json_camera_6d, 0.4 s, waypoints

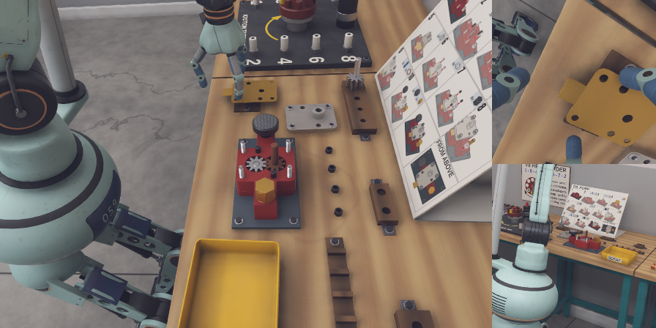R -43 -189 871, 6 69 72, 100 -1 -8, 93, tips 0 -54 147, 47 28 147, -48 27 147. Base. Camera 1359, -7 -69 -72
{"arm": {"position": [-0.043, -0.189, 0.871], "rotation": [0.048, -0.727, 0.685, 0.997, -0.008, -0.078], "gripper": 0.093, "thumb": [0.000, -0.054, 0.147], "index": [0.047, 0.028, 0.147], "middle": [-0.048, 0.027, 0.147]}, "base": [0.000, 0.000, 0.000]}

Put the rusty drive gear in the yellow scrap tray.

{"arm": {"position": [-0.043, -0.223, 0.810], "rotation": [0.291, -0.708, 0.643, 0.955, 0.169, -0.245], "gripper": 0.061, "thumb": [0.000, -0.035, 0.147], "index": [0.032, 0.019, 0.147], "middle": [-0.032, 0.018, 0.147]}, "base": [0.000, 0.000, 0.000]}
